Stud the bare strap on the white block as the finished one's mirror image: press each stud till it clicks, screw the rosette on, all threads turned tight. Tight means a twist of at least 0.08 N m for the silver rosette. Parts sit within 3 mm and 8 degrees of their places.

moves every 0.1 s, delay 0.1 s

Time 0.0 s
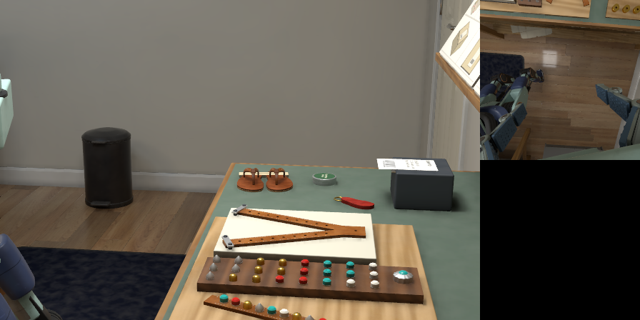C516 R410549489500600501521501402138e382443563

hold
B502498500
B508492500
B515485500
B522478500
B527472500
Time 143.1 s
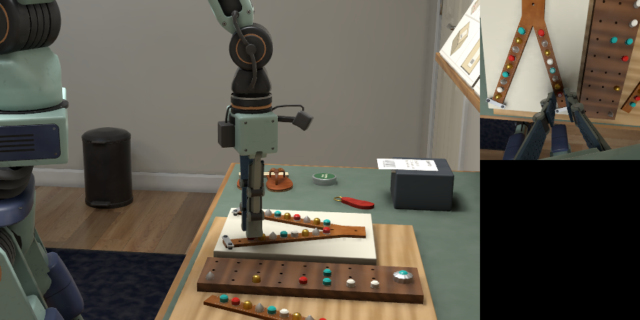C516 R505605538500600500520500402020e459460543

R530499469500510500500e509514483
R535500464500510500500
R535500464500509500500
R535500464499509500500
R534501465499510499500
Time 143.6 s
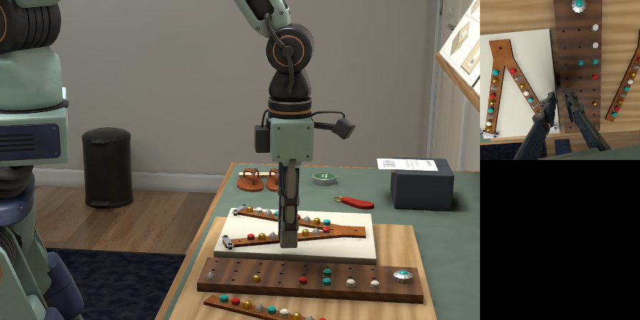C516 R519605524499600500504500400020e464468536

R527506473500510499500
R517509482500509499500
R508507491499506499500
hold
hold
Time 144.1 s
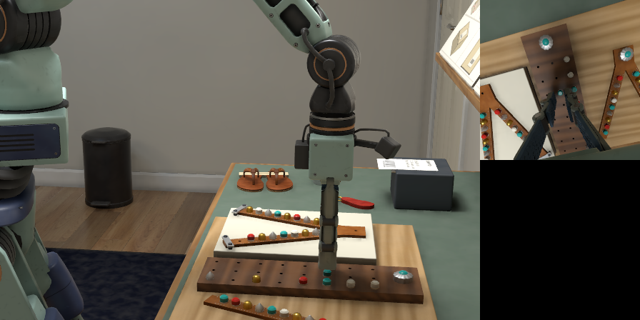C516 R532608511500600500487500401020e470478531

R500500500
hold
R500505500
R500509500
R500510500
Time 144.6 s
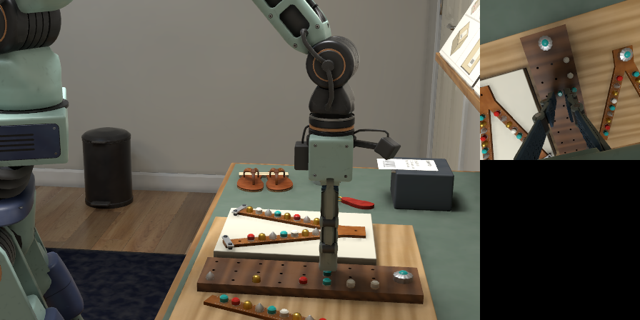C516 R532609511500600500487500401020e471478531

R500507500
hold
hold
R500500500500500500480
hold
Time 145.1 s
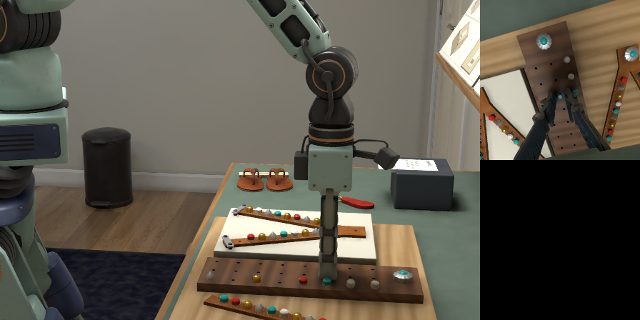C516 R532611511500600500487500401020e472480531

hold
hold
hold
hold
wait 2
R500493500
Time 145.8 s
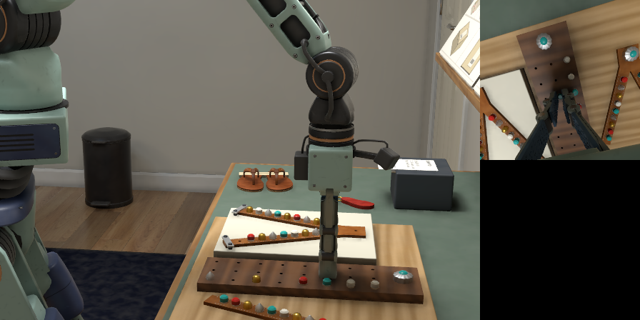C516 R532611511500600500487500401011e472480531

R499486501500499500500
R496483503500496500500
R491485508500492500500
R478489519500490501500
R465493529500491501500
